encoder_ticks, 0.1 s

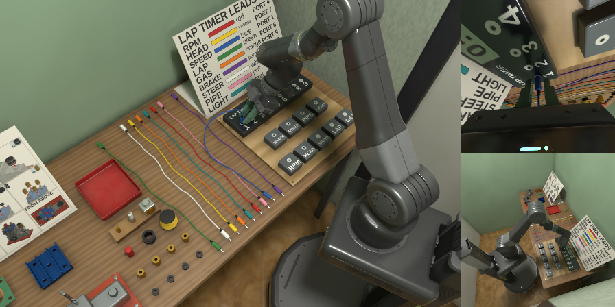R joints 30 50 84 48 50 -112, 545 -181 66, 37 44 -82, -76 65 0, 20. Torso joints 497. Base. Camera 235 557 1042, 24 -50 -83, -89 -45 1
2385,2618,3007,2592,2612,769,20,497,0,0,2048

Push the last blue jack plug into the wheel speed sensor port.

2376,2593,3011,2535,2609,825,20,497,0,0,2048
